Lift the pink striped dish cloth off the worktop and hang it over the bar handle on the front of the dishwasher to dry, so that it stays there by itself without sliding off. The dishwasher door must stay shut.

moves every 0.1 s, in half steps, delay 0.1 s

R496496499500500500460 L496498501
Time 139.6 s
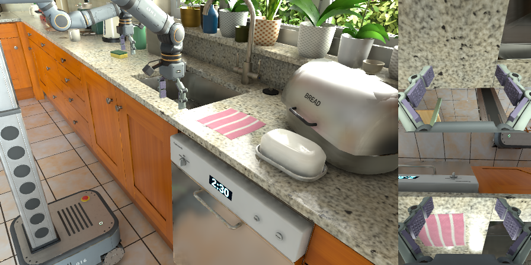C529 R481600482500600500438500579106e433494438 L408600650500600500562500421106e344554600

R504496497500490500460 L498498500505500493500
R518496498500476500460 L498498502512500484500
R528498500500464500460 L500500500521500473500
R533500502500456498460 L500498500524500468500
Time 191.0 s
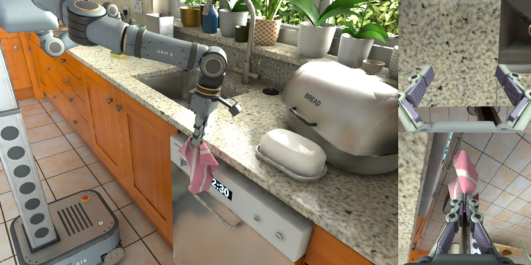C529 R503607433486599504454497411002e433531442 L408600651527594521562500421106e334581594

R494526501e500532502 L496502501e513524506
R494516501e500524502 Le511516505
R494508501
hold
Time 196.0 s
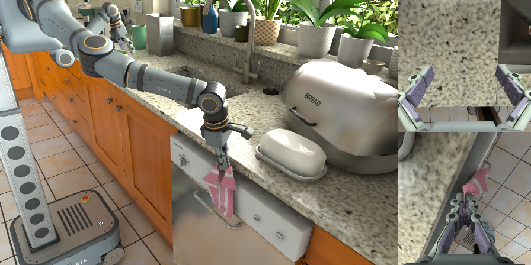C529 R524626431521597512456520413002e435552446 L408600651527594521562500421106e341595599

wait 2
R494504501
R492510503502500498500
R491516505
R487516510504498497500
R486510514
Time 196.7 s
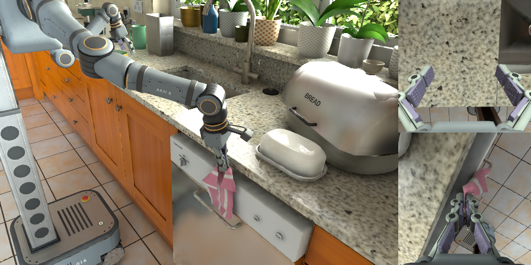C529 R523629432522597513456521413002e434553445 L408600651527594521562500421106e341595599

R482506517504496501500
R480502519
R478500519505496503500
R479500521
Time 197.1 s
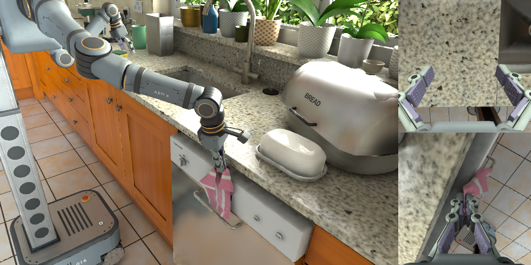C529 R521630434521597515458523412002e432552443 L408600651527594521562500421106e341595599

R479500521505498503500
R484500514504498501500
hold
hold
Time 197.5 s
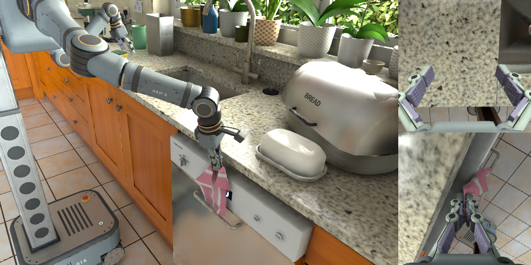C529 R519631437519597517458523412002e431551441 L408600651527594521562500421106e341595599

hold
hold
hold
hold
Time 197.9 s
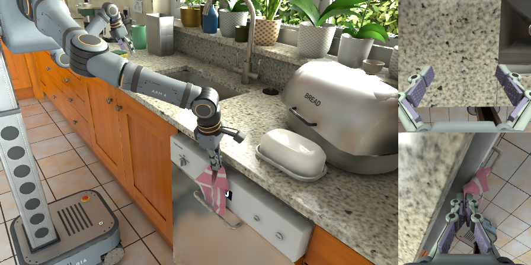C529 R518631437519597518459524412002e431551441 L408600651527594521562500421106e341595599

hold
hold
hold
hold
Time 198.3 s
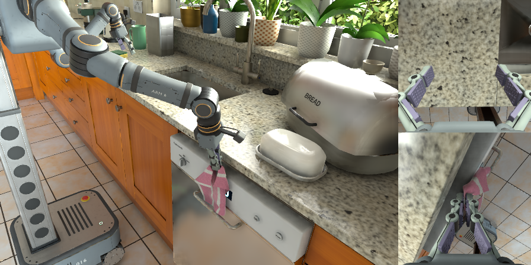C529 R518631437519597518459524412002e431551441 L408600651527594521562500421106e341595599

hold
hold
hold
hold
R488498500502500500500
